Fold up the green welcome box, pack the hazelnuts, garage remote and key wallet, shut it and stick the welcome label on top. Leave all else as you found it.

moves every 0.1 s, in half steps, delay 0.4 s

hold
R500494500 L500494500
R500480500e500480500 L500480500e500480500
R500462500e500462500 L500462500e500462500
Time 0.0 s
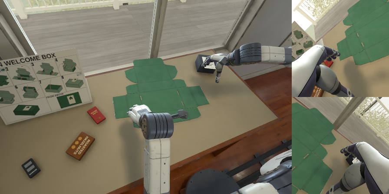C553 R596637397500600500463500593096t515488623i521606624m504606625r487607622l472604602e688601386 L511645324500600500537500407096t515512623i521394624m504394625r487393622l472396602e525643234

R500452500e500452500 L500452500e500452500
R501458498e500456500 L500458500e502458501
R500470500e500468500 L500470500e503468499
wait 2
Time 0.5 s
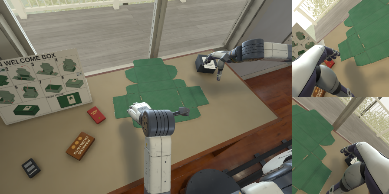C553 R596631397500600500463500593096t515488623i521606624m504606625r487607622l472604602e688595386 L511638324500600500537500407096t515512623i521394624m504394625r487393622l472396602e525637235

hold
hold
hold
hold
R500500500 B500505500
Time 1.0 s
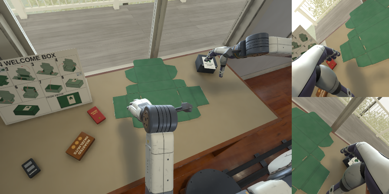C553 R596627397500600500463500593096t515488623i521606624m504606625r487607622l472604602e688591386 L511635324500600500537500407096t515512623i521394624m504394625r487393622l472396602e525633234

B500516500
B500530500
B499542500
B499553500
B500560500
B500564500
B499564500
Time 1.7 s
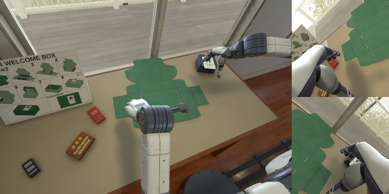C553 R589627394500600500463500593096t515488623i521606624m504606625r487607622l472604602e678591382 L504634321499600500537500407096t515512623i521394624m504394625r487393622l472396602e515633230

B499562499
B499556499
B500547500
B500537500
B499524500
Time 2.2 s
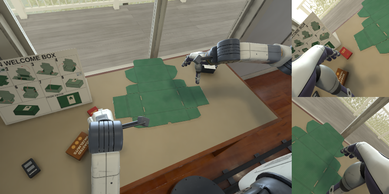C553 R559627381500600500463500593096t515488623i521606624m504606625r487607622l472604602e647591369 L473635309500600500537500407096t515512623i521394624m504394625r487393622l472396602e484633218

B500510500
hold
hold
hold
hold
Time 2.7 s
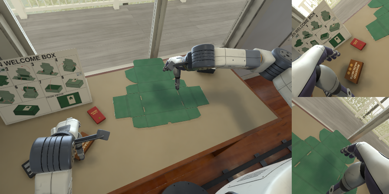C553 R539627373501600500463500593096t515488623i521606624m504606625r487607622l472604602e631591363 L454635301500600500537500407096t515512623i521394624m504394625r487393622l472396602e469633211

hold
B500500500
R501502498497500501500
R498506493492500503500
R491510484486502508500e500502500
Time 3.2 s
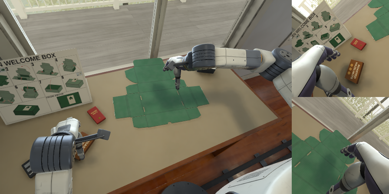C553 R540627374500600500463500593096t515488623i521606624m504606625r487607622l472604602e632591363 L455635301500600500537500407096t515512623i521394624m504394625r487393622l472396602e469633212

R485516477479502511500e502506501
R482516469473504515500e504508501 Le501498498
R480518462466506517500e506512502 Le500498500
R475516454458508520500e506512500
R471512446453510523500e506516502
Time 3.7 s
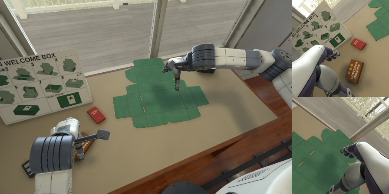C553 R539629372497600494464505593096t515488623i521606624m504606625r487607622l472604602e632592363 L455635301500600500537500407096t515512623i521394624m504394625r487393622l472396602e469633212

R467508440445514526500e510518502
R466500438438518528500e508524501
R464486437432520527500e508520501
R464476437423524528500e513524501
R460462442416530528500e513522501
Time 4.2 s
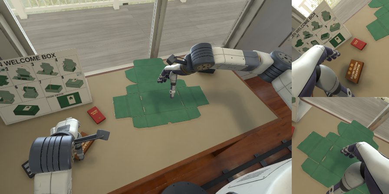C553 R533632359480590462467530589096t515488623i521606624m504606625r487607622l472604602e634596363 L455635301500600500537500407096t515512623i521394624m504394625r487393622l472396602e469633212

R460448453411534526500e511524500
R462434466405538524500e513532499
R463424486400540521500e511534498
R466418506392542519500e516532498
R471416530388544517500e516530498
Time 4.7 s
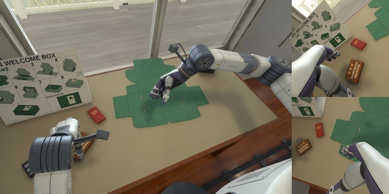C553 R522625342451545425471573562096t515488623i521606624m504606625r487607622l472604602e636601364 L455635301500600500537500407096t515512623i521394624m504394625r487393622l472396602e469633212

R477418555384546513500e519532496
R484428580378546511500e517534496
R491440606377544508500e515532495
R500458629375546508500e517532494
R511476650370548508500e517532494
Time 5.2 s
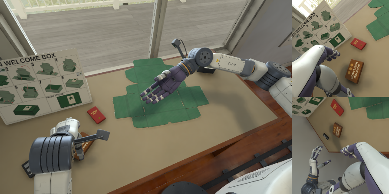C553 R513603343423470444468594493096t515488623i521606624m504606625r487607622l472604602e640608363 L455635301500600500537500407096t515512623i521394624m504394625r487393622l472396602e469633212

R526496666370550510500e522530493
R544518682367554511500e522528493
R562540689368558514500
R580560687374560516500
R596574670383560515500e522520493
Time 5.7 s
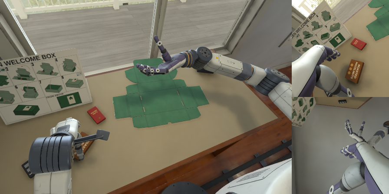C553 R512590377420448529445544429096t515488623i521606624m504606625r487607622l472604602e644615362 L455635301500600500537500407096t515512623i521394624m504394625r487393622l472396602e469633212

R605580645392558514500e521514495
R609586617399556513500e519514495
R610586592408554512500e519512495
R607586567412550511500e517510496
R601582545418546512500e517508496
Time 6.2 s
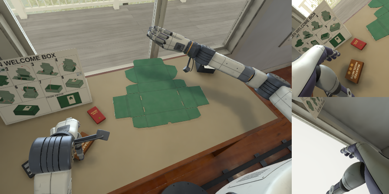C553 R531606424455512589414467461096t515488623i521606624m504606625r487607622l472604602e649620360 L455635301500600500537500407096t515512623i521394624m504394625r487393622l472396602e469633212

R589574526425540510500e514506497
R580568509433536508500
R570560497440530507500
R562552489444528506500
R553542486451524505500
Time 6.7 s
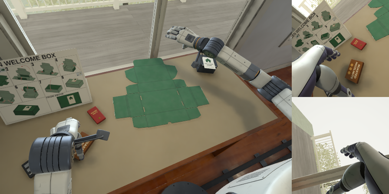C553 R558629441486573567417455532096t515488623i521606624m504606625r487607622l472604602e654622359 L455635301500600500537500407096t515512623i521394624m504394625r487393622l472396602e469633212

R542534484457520505500
R534526485466516504500
R525518486473512503500
R518514487480508501500
R512508492487504501500
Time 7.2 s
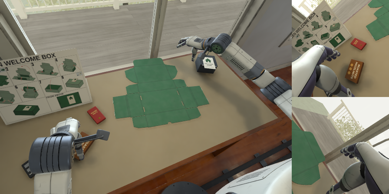C553 R574643438493596527431475568096t515488623i521606624m504606625r487607622l472604602e657623359 L455635301500600500537500407096t515512623i521394624m504394625r487393622l472396602e469633212

hold
hold
hold
R500504500 L508506514
R500508500 L516516530502502501500
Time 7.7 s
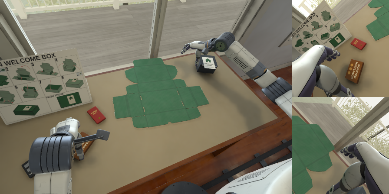C553 R579647435492599509437488577096t515488623i521606624m504606625r487607622l472604602e658623359 L455635301500600500537500407096t515512623i521394624m504394625r487393622l472396602e469633212

R500518500 L533530558504504501500
R499526502 L548542583504504501500
R499534502 L557550601506504502500e483500560
R499534502 L561554609506506500500e496530582
R500534500 L562556612508506501500e514554597
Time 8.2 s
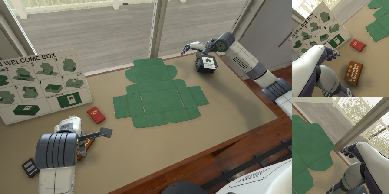C553 R579649435492599510437488577096t515488623i521606624m504606625r487607622l472604602e658624358 L458637307500600501536501407096t515512623i521394624m504394625r487393622l472396602e468632213

R500534500 L564556612508506501500e524562604
R502534501 L565556611507506503500
R502532501 L565556611506506502500
R500534500 L564556612506506500500
R500536500 L563556610508506501500
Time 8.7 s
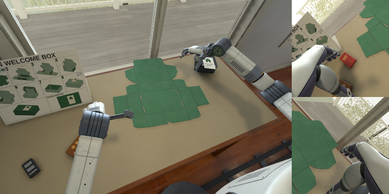C553 R579657435492599509437488577096t515488623i521606624m504606625r487607622l472604602e658627357 L472651333498600505532506405096t515512623i521394624m504394625r487393622l472396602e468639233

R500542500 L557560597
R500550500 L545566579506504502500
R499564497 L528574549
R498568499 L512578524
R499560497 L504564506
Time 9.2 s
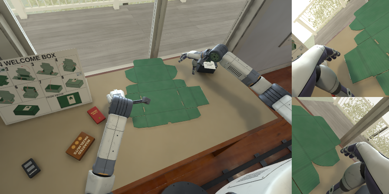C553 R579666435492599509437488577096t515488623i521606624m504606625r487607622l472604602e658631356 L487664360498599510527510404096t515512623i521394624m504394625r487393622l472396602e479651257

R500540500 L500542500
R502522501 L501522498
hold
R500500500
hold
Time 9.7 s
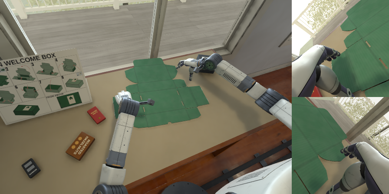C553 R579680435492599509437488577096t515488623i521606624m504606625r487607622l472604602e656636353 L491680367497599511526512404096t515512623i521394624m504394625r487393622l472396602e485656259

hold
R498512499 L498512499
R498524499 L498524499
R498532499 L498530499
R500530500 L500530500
R500528500 L500528500
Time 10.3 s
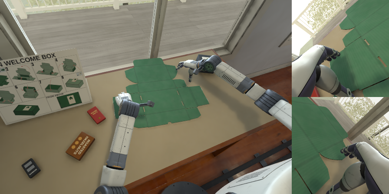C553 R579681435492599510437488577096t515488623i521606624m504606625r487607622l472604602e656637353 L491682367497599512526512404096t515512623i521394624m504394625r487393622l472396602e485657258

R501526498 L500526500
R500518500 L500516500
R500508500
L500508500
hold
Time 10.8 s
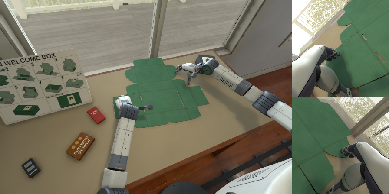C553 R579689435492599509437488577096t515488623i521606624m504606625r487607622l472604602e654639352 L491689367497599512526512404096t515512623i521394624m504394625r487393622l472396602e487659257

hold
R495506492500502500500t501500500 L506506507
R491504484 L513504511
R490504475 L520504499
R496504471502500501500 L525502475t503498501
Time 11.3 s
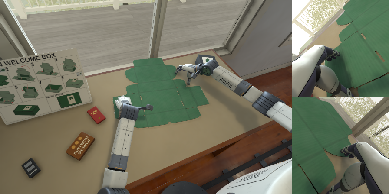C553 R579689435492599509437488577096t515488623i521606624m504606625r487607622l472604602e654639352 L491689367497599511526512404096t515512623i521394624m504394625r487393622l472396602e487659257

R502504462502498501500t502500500 L531502448502498501500
R506504457500496500500t503500500 L536504428502496501500t504499501
R506504455500496500500t505499500 L540504419502494501500
R506504457500496500500t505499500 L542504420500494500500
R505504459499496502500t505499500 L538506423t504501500
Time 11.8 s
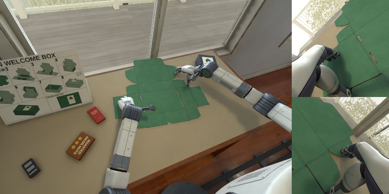C553 R578689429493599510437488577096t513488623i521606624m504606625r487607622l472604602e657641350 L496689363497599511526512404096t513512623i521394624m504394625r487393622l472396602e488660254

R505500464499496502500t505499500 L535502432501496498500t504501500
R504476478t506499500 L521476450t505501500
R504450495 L506450472e485486490
R503442508500500500500 L496444488500498500500t502500500e481482505
R503460508t498500500 L496460494t498500500
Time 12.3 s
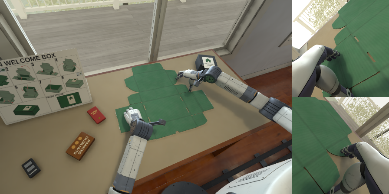C553 R579689419492599509434488574096t514488623i521606624m504606625r487607622l472604602e665644346 L505689345496599512529512405096t514512623i521394624m504394625r487393622l472396602e489663239

R500480504t497500500 L499482497t497500500
Rt497500500 L500492500
Rt498500500
hold
hold
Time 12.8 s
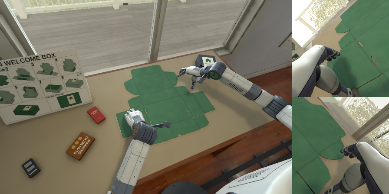C553 R580679419492599509434488574096t518487623i521606624m504606625r487607622l472604602e667641348 L505679341497599512531512406096t517512623i521394624m504394625r487393622l472396602e486661238

R501504498 L500504500
R501512498e504508501 L500512500e498512499
R500520500e504516501 L500520500e498520499
R499518502e501516503 L500518500e500520500
hold
hold
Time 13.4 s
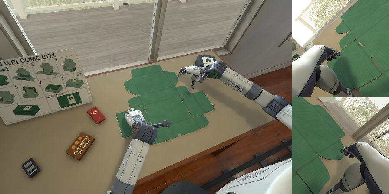C553 R580680419492599509434488574096t515487623i521606624m504606625r487607622l472604602e667641348 L505680341497599512531512406096t516512623i521394624m504394625r487393622l472396602e486661238

hold
Lm500501500
Li498500500m500515500r500508501l500501501
Li496500500m500547485r500538496l502520507
Li495500500m501556465r502563471l505552499
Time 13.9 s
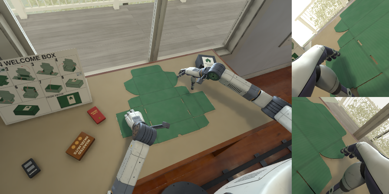C553 R580682419492599509434488574096t515487623i521606624m504606625r487607622l472604602e667643348 L505682341497599512531512406096t516512623i521394624m504394625r487393622l472396602e486663238

Li496500500m502544453r502555450l507563472
Lm502519463r502529451l505543452
Lr501506471
Ll500500480
Lm500500498r501499497
